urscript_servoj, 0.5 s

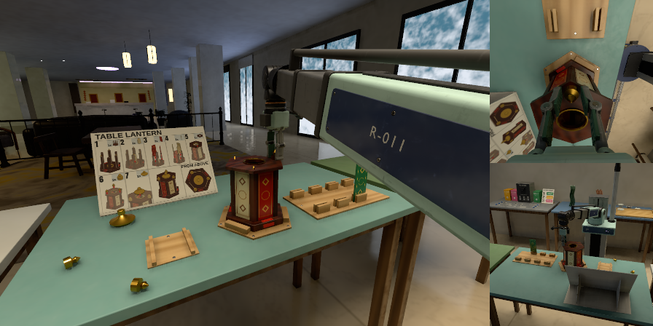R joints 15 102 110 110 0 -102 74, 691 -178 204, 0 0 -100, -100 -2 0, 33. Torso joints 663. Camera 102 209 365, 87 -42 -26, -43 -90 -2
servoj([0.2697, 1.7761, 0.110, 0.110, -0.0040, -1.7761, 1.2836])
rq_move(167)
set_torso([0.663])

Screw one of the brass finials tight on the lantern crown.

servoj([0.2707, 1.7763, 0.109, 0.109, -0.0009, -1.7724, 0.0099])
